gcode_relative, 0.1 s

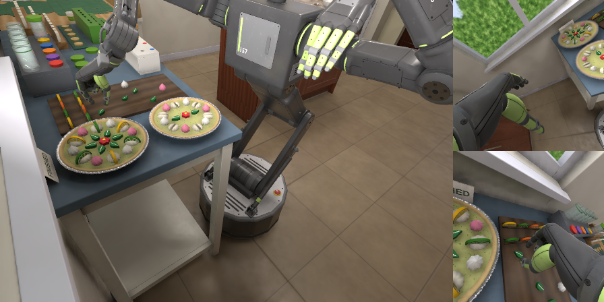R 583 -206 918, 1 -1 -100, 69 -73 2, 14, tips 15 26 125, 15 66 126, 6 44 74, -9 40 66, -21 39 59. L 297 308 1145, 0 0 -100, -100 0 0, 96, tips 15 12 123, 21 -106 124, 4 -106 125, -13 -107 122, -28 -104 102. Base. Camera 809 503 1339, -57 -47 -68, -69 72 8

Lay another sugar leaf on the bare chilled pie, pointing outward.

T1 G91 G1 X0.0 Y0.1 Z-8.7 A0.0 B0.0 C0.0 S14.0
